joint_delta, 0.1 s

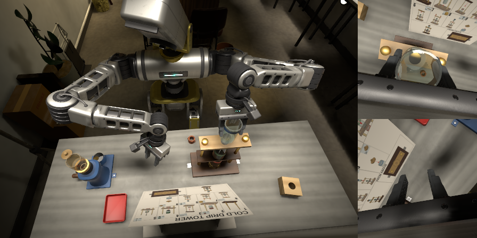R joints 109 26 -106 116 -93 89 -49, 404 -104 1003, 25 -23 -94, -68 -73 0, 40. L joints 113 54 -77 126 -80 102 -105, 371 190 1152, 35 1 -94, 3 -100 0, 58. Torso joints 424. Base. Camera 642 6 1705, -52 1 -86, 5 100 -2

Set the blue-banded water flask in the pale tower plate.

L494503498507494495502490 B500500500
